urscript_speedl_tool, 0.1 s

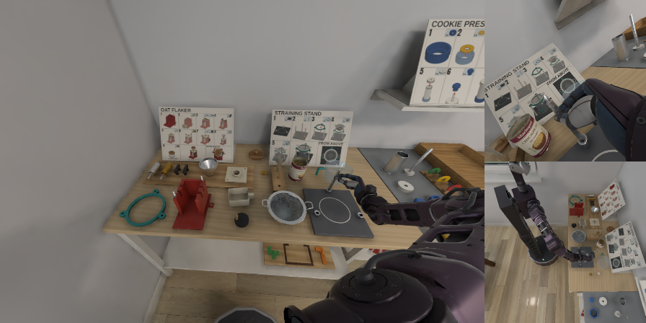R 405 509 464, -64 28 71, 74 1 67, 4, tips 14 29 104, 15 46 105, 7 46 104, -9 36 47, -18 35 43. Base. Head -23 42. Camera 1437, 0 67 74, 100 0 0

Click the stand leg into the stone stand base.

speedl(in_tool([0.000, 0.000, 0.000, 0.00, 0.00, 0.00]), a=5)
rq_move(255)
set_thumb([-0.009, -0.155, 0.080])
set_index([-0.005, 0.078, 0.036])
set_middle([0.015, 0.060, 0.037])
set_ring([0.000, 0.000, 0.000])
set_little([0.000, 0.000, 0.000])
set_base([0.000, 0.000, 0.00])
set_head([0.00, 0.00])
